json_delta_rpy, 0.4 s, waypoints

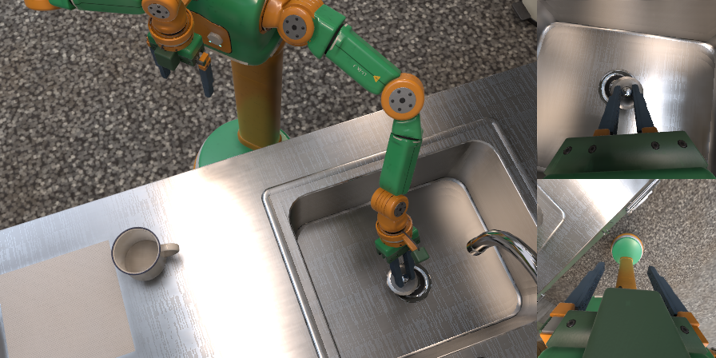R 227 28 1082, 0 0 -100, 0 -100 0, 80. L 309 558 788, 28 45 -85, 86 -51 2, 20. Camera 626 392 1925, -32 -16 -93, -44 90 0

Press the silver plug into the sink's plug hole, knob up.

{"right": {"position": {"x": 0.0, "y": -0.2, "z": 0.0}}, "left": {"position": {"x": -9.8, "y": 22.8, "z": -17.7}, "rotation": {"roll": 0.3, "pitch": 0.1, "yaw": -0.6}, "grip": 0.00}}
